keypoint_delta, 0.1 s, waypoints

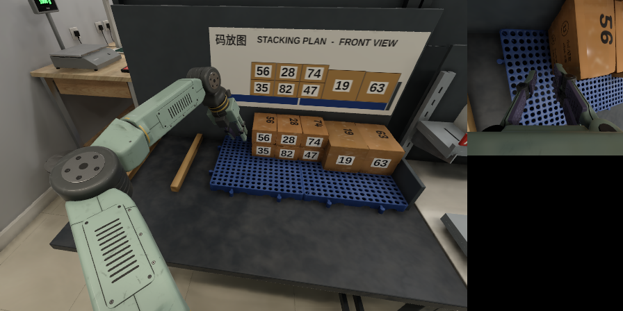R 15 417 661, 38 87 31, 91 -31 -26, 31. Base. Head -1 38. Camera 1353, 0 61 79, 100 0 0

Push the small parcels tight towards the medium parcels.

R490482485498502499506499497 B500500500 E499500
